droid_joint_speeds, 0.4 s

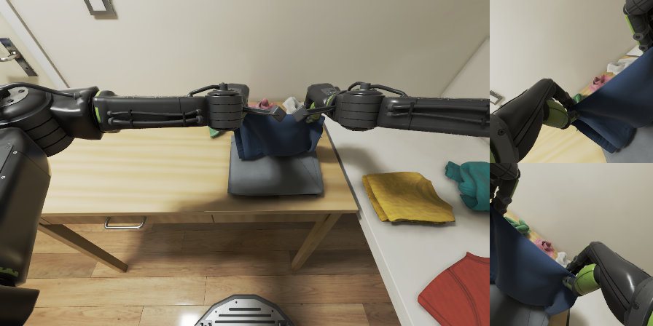R joints 110 49 -115 113 32 -53 85, 590 -182 1000, 43 1 -90, 90 11 42, 4, tips 16 29 124, 21 48 125, 4 47 125, -12 47 122, -28 49 109. L joints 95 22 -97 103 31 -75 85, 591 11 999, 43 0 -90, -90 11 -43, 1, tips 17 -35 124, 22 -52 126, 5 -51 126, -13 -48 122, -28 -49 110. Torso joints 379. Base. Head 0 49. Camera 102 -1 1345, 66 0 -75, 0 -100 0

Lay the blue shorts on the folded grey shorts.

[-0.02, 0.02, -0.05, 0.07, -0.12, -0.01, 0.11, 1.00, 0.000, 0.000, 0.000, 0.000, 0.000, 0.000, 0.000, 0.000, 0.000, 0.000, 0.000, 0.000, 0.000, 0.000, 0.000, -0.04, 0.01, -0.03, 0.07, -0.08, -0.04, 0.07, 1.00, 0.000, 0.000, 0.000, 0.000, 0.000, 0.000, 0.000, 0.000, 0.000, 0.000, 0.000, 0.000, 0.000, 0.000, 0.000, 0.000, 0.000, 0.000, 0.000, 0.00, 0.00]
